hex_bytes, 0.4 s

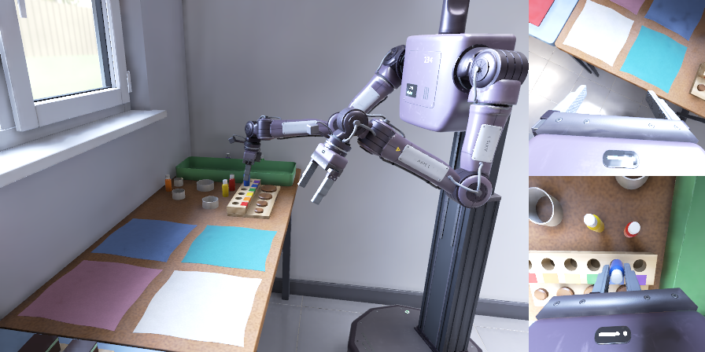R -72 527 1521, -17 98 1, 7 0 100, 25. L 122 361 931, -49 87 -9, -19 -1 98, 110. Base. Camera 606, 0 33 95, 100 -1 0

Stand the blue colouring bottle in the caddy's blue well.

7F37FE877800800800CD2800800800800800800000800800800
